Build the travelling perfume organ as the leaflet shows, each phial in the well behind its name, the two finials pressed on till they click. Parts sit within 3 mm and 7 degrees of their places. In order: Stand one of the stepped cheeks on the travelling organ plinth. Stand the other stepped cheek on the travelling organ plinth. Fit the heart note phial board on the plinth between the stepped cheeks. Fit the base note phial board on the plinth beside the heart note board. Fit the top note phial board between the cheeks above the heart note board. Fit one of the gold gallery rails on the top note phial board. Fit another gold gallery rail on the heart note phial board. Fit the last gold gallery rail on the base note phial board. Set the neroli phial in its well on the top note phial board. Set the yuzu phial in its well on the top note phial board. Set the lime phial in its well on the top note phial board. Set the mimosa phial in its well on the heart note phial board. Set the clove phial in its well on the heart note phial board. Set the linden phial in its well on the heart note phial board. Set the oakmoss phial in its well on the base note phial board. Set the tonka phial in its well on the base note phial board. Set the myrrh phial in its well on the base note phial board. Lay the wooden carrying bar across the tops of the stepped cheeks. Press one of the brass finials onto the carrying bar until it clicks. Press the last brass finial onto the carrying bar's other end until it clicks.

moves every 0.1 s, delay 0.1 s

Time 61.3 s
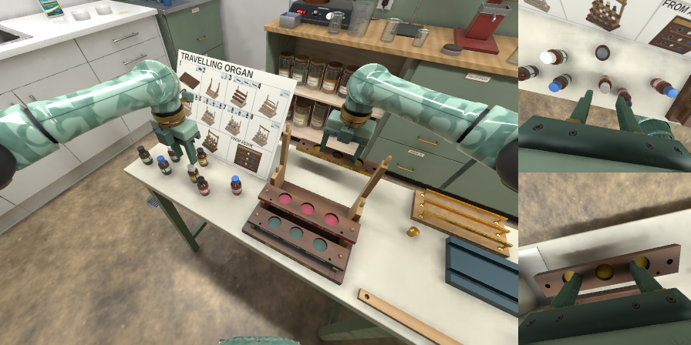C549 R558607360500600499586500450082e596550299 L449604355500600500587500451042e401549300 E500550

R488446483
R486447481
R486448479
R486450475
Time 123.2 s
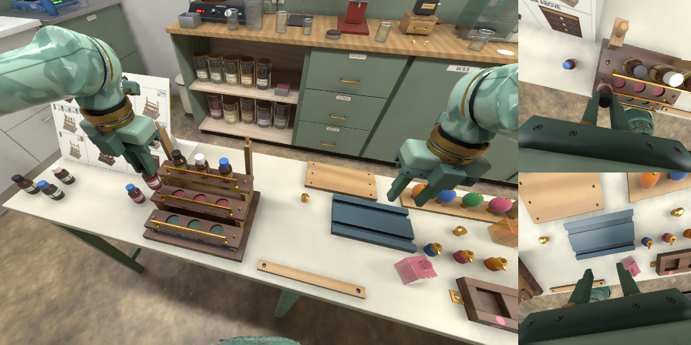C549 R577590309497600492597501477043e630547264 L441583326499600500597501476020e381534286 E500550

R554507492 L514502499
R554507492501500499500 L506502499
R554507493502500499500
R554507493502500499500 L500500500
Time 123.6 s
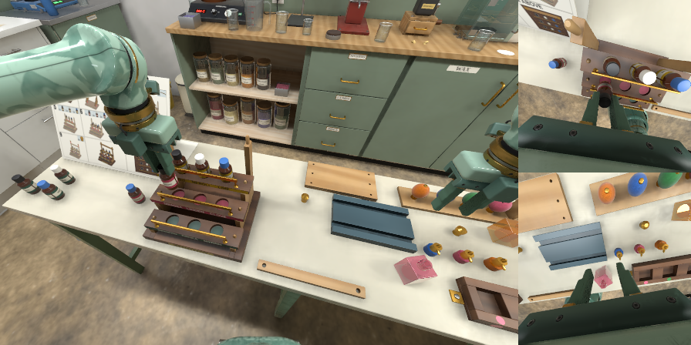C549 R601593306498600494597501476043e636541245 L449583326500600500597501476020e386533290 E500550

R554507492
R555507492501500499500
R555507492502500499500
R554506492502500499500
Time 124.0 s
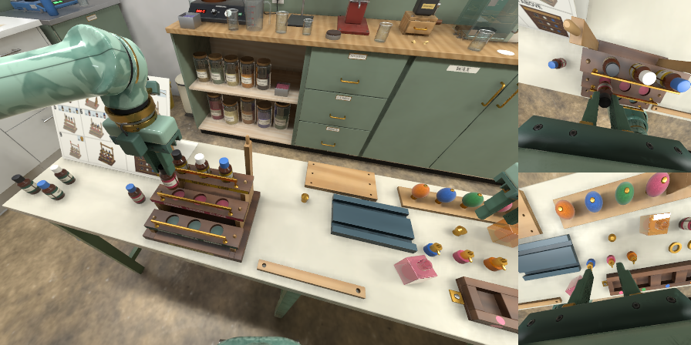C549 R622596303498600496597501476043e638534233 L449583326500600500597500476020e386534290 E500550

R554506492502500499500
R554506493
R555505493501500499500
R554504493501500499500
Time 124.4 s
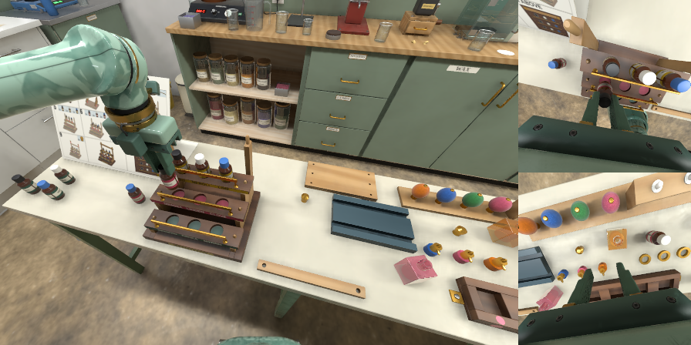C549 R648599299499600499597501476043e637531229 L449583326500600500597500476020e386534290 E500550

R553504493
R548504495
R540505496
R525506498 L500500499499500500500
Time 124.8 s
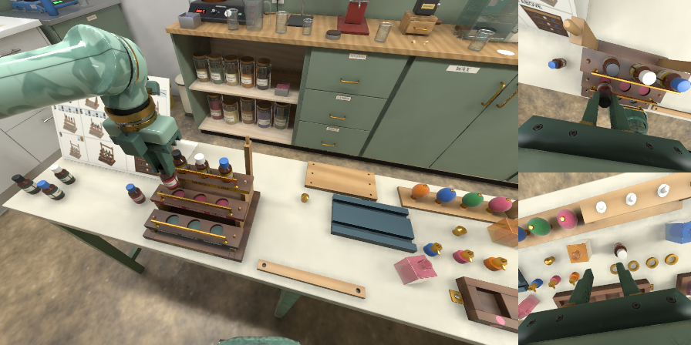C549 R671601295499600500597501476043e638534233 L449583326500600500597500476020e386534290 E500550

R512506499
R504504500
R501502501
R500501500 L500499500
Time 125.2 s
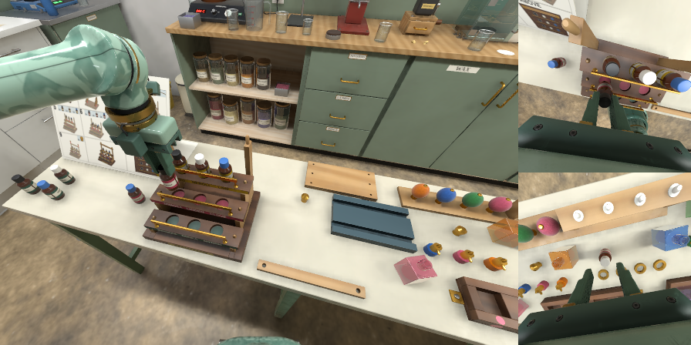C549 R679603294499600500597500476043e637537236 L449583326500600499597500476020e386534290 E500550

hold
hold
hold
L500509500501500501500
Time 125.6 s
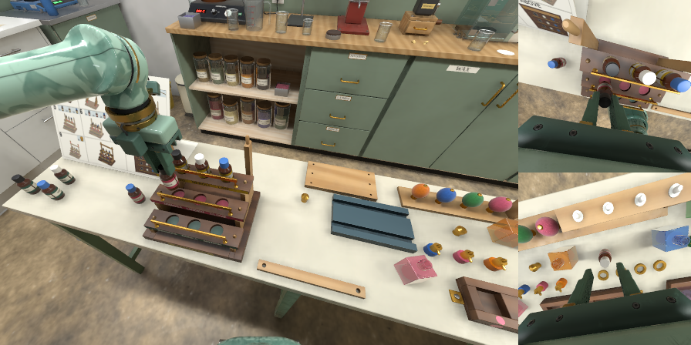C549 R679604294500600500597500476043e637537237 L449583326500600499597500476020e386534290 E500550

L500517500
L500519499
R500499500 L500515499
L500510499
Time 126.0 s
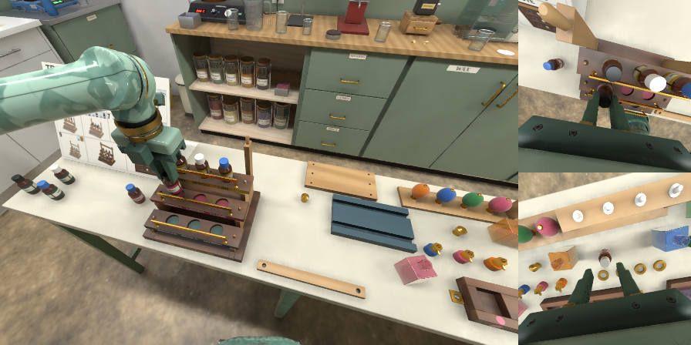C549 R679604294500600500597500476043e637537237 L449590326499600500597501476020e386537291 E500550

L500506500
L500504500
L500505500
L500505499
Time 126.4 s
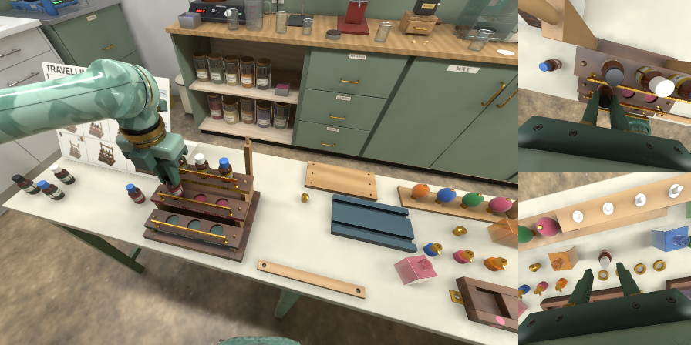C549 R679604295500600500597500476043e637537237 L449593326499600500597501476020e386539291 E500550

L500505499
hold
hold
hold
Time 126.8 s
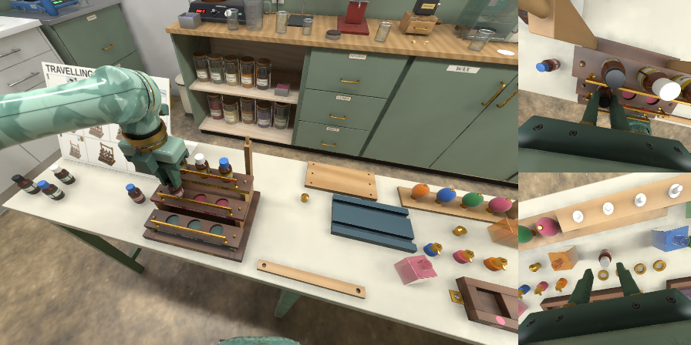C549 R679604295500600500597500476043e637537237 L449595326499600500597501476020e386540291 E500550

R500506499 L500500500500500500510
R499514499499500500500 L500500500500500500509
R499520498498500500500
R500522498
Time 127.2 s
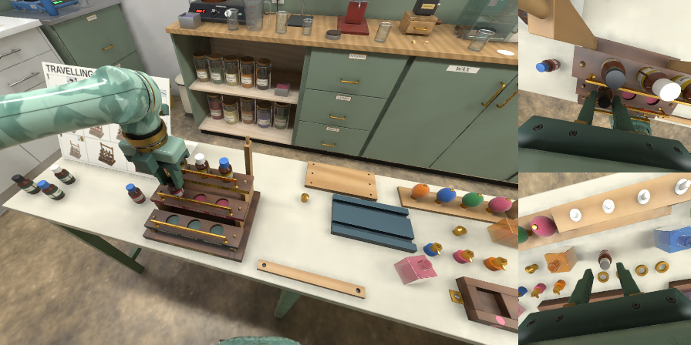C549 R679608294500600499597500476043e637538237 L449595326499600500597501476029e387540291 E500550

R500519499
R500513499500500499460 L499498499
R499506500500500500460 L499492499
R499501500500500500463 L499486500500500500514
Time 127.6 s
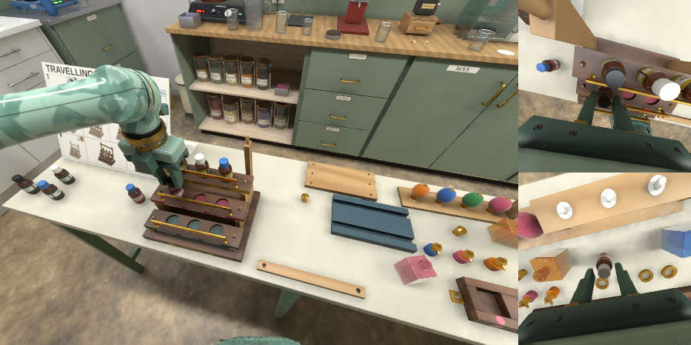C549 R679615294500600498597499476023e637541239 L449594326499600500597501476029e386540290 E500550

L495484501
L486485503
L472491507
L461498510
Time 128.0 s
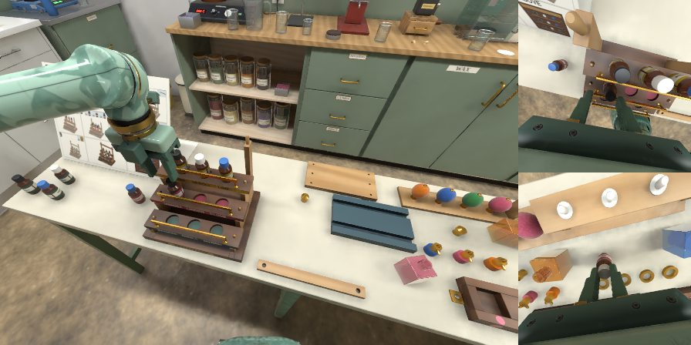C549 R679615294500600498597499476019e637541239 L445588327499600500597501476043e385537289 E500550

L456507510
R500498500 L455515510500500500500
R500492500 L457521510
R500483500 L460524512
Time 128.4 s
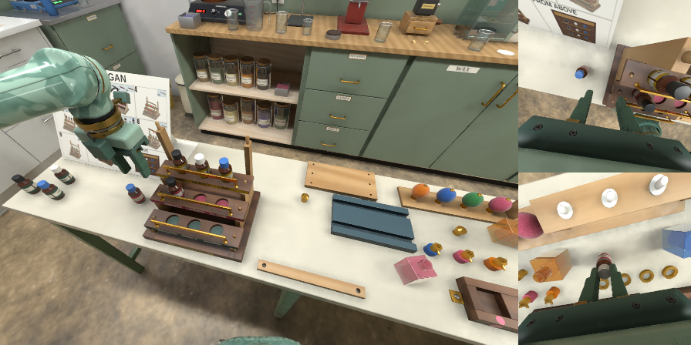C549 R679615294500600498597499476019e637541239 L426592332499600500597500476043e377539281 E500550

R497470503 L466524511500500500500
R494460508 L475521508
R487459516 L485516505501500500500
R479463523501501500500 L493511502
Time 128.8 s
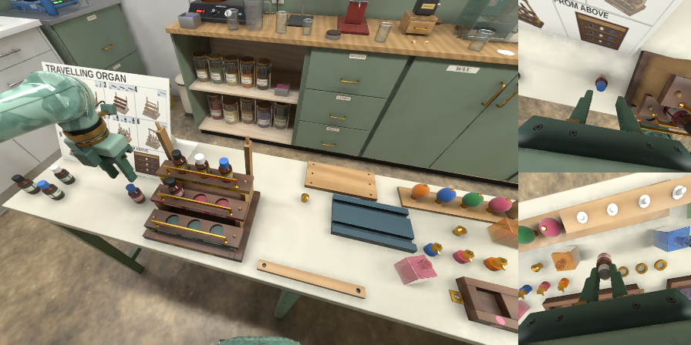C549 R677601297500600498597499476019e637538238 L413602336500600499597500476043e374544276 E500550

R472468527 L498505501
R468472528 L499502500
R469478526
R474483522
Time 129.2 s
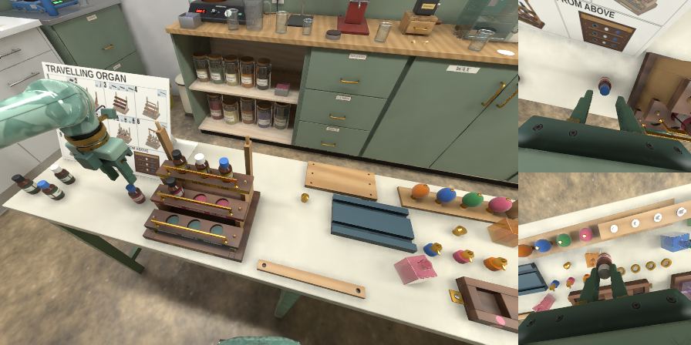C549 R665588308501600499597499475019e637539242 L412604337500600500597500476043e374545275 E500550

R483489516
R490493509
R495496504501500501500
R498498501
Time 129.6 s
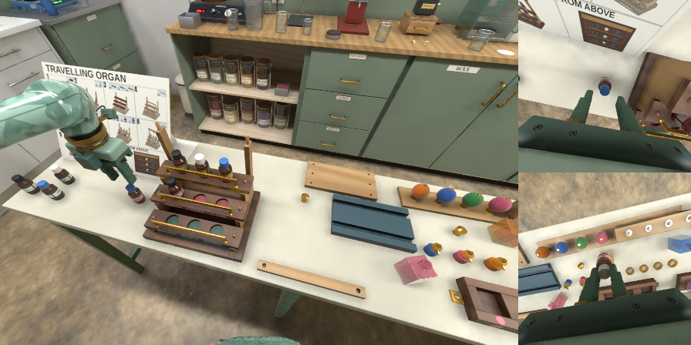C549 R658584315500600499597499475019e636541247 L412604337500600500597500476043e374545275 E500550

hold
hold
L500506500
L500513499
L500519499
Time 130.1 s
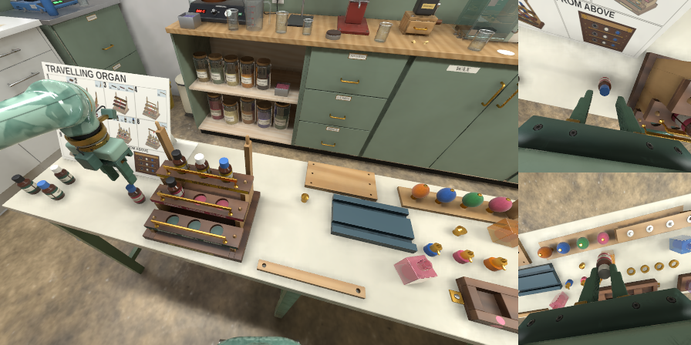C549 R658584315500600499597500475019e636541248 L412605337500600500597500476043e374546275 E500550

L500522499
L500518500501500500500
L500512500
L500506499
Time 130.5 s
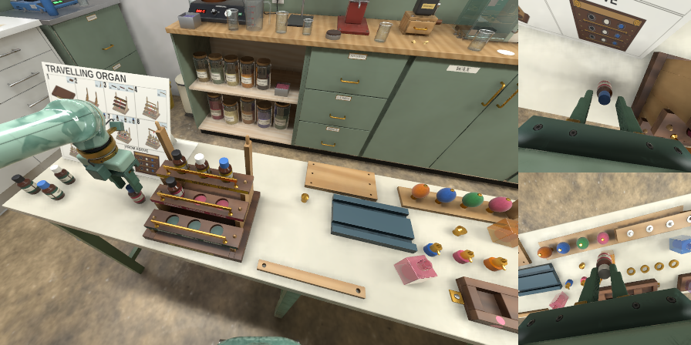C549 R658584315500600499597500475019e636541247 L412614337500600500597500476043e374549275 E500550

hold
hold
L500499500500500500460
L500499500500500500460
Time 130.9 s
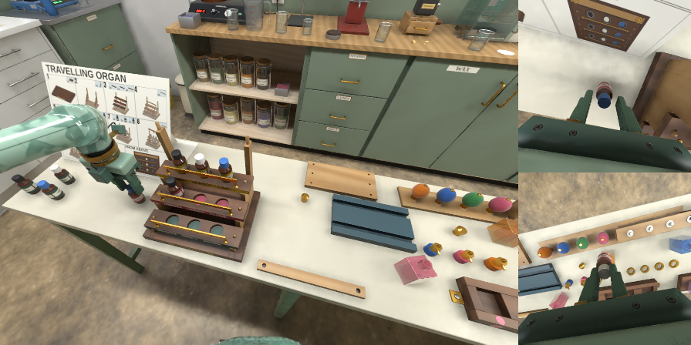C549 R658584315500600499597500475019e636541248 L412615337500600501597500476043e374550275 E500550

L500499500500500500463
hold
L500498499
L501492498
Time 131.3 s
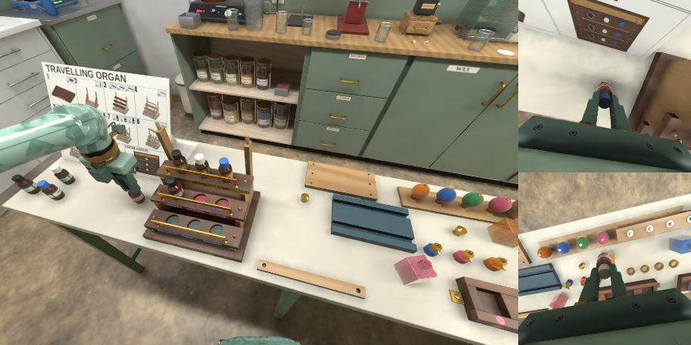C549 R658584315500600499597500475019e636541247 L412615337500600501597500476020e375550275 E500550

L503484497
L510474490
L518465483
L523461478
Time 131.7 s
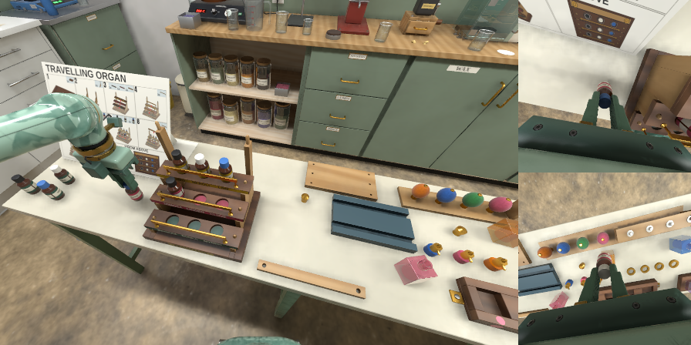C549 R658584315500600499597500475019e636541247 L415607334500600501597501476020e374547274 E500550

L525461476
L527462476
L530463476
L533464477
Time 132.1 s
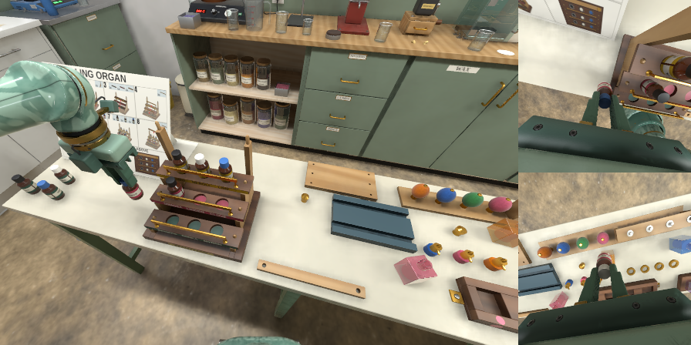C549 R658584315500600499597500475019e636541248 L426590324500600501597501476020e373540274 E500550

L535466480
L541472485
L546478491
L550487497
